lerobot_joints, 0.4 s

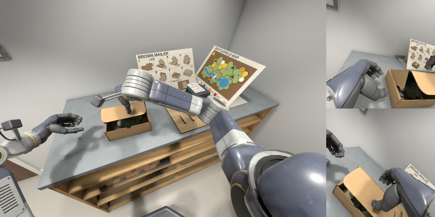R joints 17 79 -62 102 38 -93 53, 532 0 1041, 23 6 -97, 94 23 24, 60, tips 15 9 124, 21 85 125, 4 84 125, -13 85 122, -28 87 109. L joints 42 31 -21 105 58 -80 28, 536 202 988, 21 -79 -58, -98 -19 -10, 40, tips 15 -19 125, 21 -74 125, 4 -74 125, -13 -75 122, -27 -77 109. Torso joints 512. Base. Head -19 43. Camera 112 -27 1379, 69 -25 -68, -33 -94 0
{"right_j1.pos": 17.1, "right_j2.pos": 78.9, "right_j3.pos": -61.7, "right_j4.pos": 102.1, "right_j5.pos": 38.5, "right_j6.pos": -92.6, "right_j7.pos": 53.0, "right_grip.pos": 63, "right_thumb_x.pos": 15.2, "right_thumb_y.pos": 9.0, "right_thumb_z.pos": 124.3, "right_index_x.pos": 20.8, "right_index_y.pos": 84.6, "right_index_z.pos": 125.2, "right_middle_x.pos": 4.2, "right_middle_y.pos": 84.0, "right_middle_z.pos": 125.2, "right_ring_x.pos": -12.5, "right_ring_y.pos": 85.2, "right_ring_z.pos": 121.7, "right_little_x.pos": -27.9, "right_little_y.pos": 87.2, "right_little_z.pos": 109.4, "left_j1.pos": 41.8, "left_j2.pos": 30.8, "left_j3.pos": -20.5, "left_j4.pos": 105.0, "left_j5.pos": 58.4, "left_j6.pos": -80.0, "left_j7.pos": 28.4, "left_grip.pos": 42, "left_thumb_x.pos": 14.6, "left_thumb_y.pos": -18.8, "left_thumb_z.pos": 124.7, "left_index_x.pos": 21.1, "left_index_y.pos": -74.1, "left_index_z.pos": 125.3, "left_middle_x.pos": 4.3, "left_middle_y.pos": -74.2, "left_middle_z.pos": 125.4, "left_ring_x.pos": -12.6, "left_ring_y.pos": -74.8, "left_ring_z.pos": 121.5, "left_little_x.pos": -27.3, "left_little_y.pos": -76.7, "left_little_z.pos": 109.0, "t1.pos": 511.9, "forward.pos": 0.0, "left.pos": 0.0, "turn_left.pos": 0.0, "pan.pos": -19.5, "tilt.pos": 42.7}

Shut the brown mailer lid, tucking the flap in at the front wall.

{"right_j1.pos": 17.1, "right_j2.pos": 78.9, "right_j3.pos": -61.7, "right_j4.pos": 102.1, "right_j5.pos": 38.4, "right_j6.pos": -92.6, "right_j7.pos": 53.0, "right_grip.pos": 62, "right_thumb_x.pos": 16.0, "right_thumb_y.pos": 10.0, "right_thumb_z.pos": 124.3, "right_index_x.pos": 20.8, "right_index_y.pos": 84.7, "right_index_z.pos": 125.1, "right_middle_x.pos": 4.2, "right_middle_y.pos": 84.8, "right_middle_z.pos": 125.3, "right_ring_x.pos": -12.6, "right_ring_y.pos": 85.3, "right_ring_z.pos": 121.7, "right_little_x.pos": -27.5, "right_little_y.pos": 87.5, "right_little_z.pos": 109.2, "left_j1.pos": 40.3, "left_j2.pos": 42.1, "left_j3.pos": -22.2, "left_j4.pos": 91.8, "left_j5.pos": 66.1, "left_j6.pos": -87.2, "left_j7.pos": 15.3, "left_grip.pos": 42, "left_thumb_x.pos": 14.8, "left_thumb_y.pos": -18.4, "left_thumb_z.pos": 124.7, "left_index_x.pos": 21.6, "left_index_y.pos": -73.9, "left_index_z.pos": 126.0, "left_middle_x.pos": 4.3, "left_middle_y.pos": -74.2, "left_middle_z.pos": 125.4, "left_ring_x.pos": -12.6, "left_ring_y.pos": -74.4, "left_ring_z.pos": 121.4, "left_little_x.pos": -27.3, "left_little_y.pos": -76.7, "left_little_z.pos": 109.1, "t1.pos": 511.9, "forward.pos": -0.1, "left.pos": 0.2, "turn_left.pos": 0.0, "pan.pos": -19.4, "tilt.pos": 42.7}
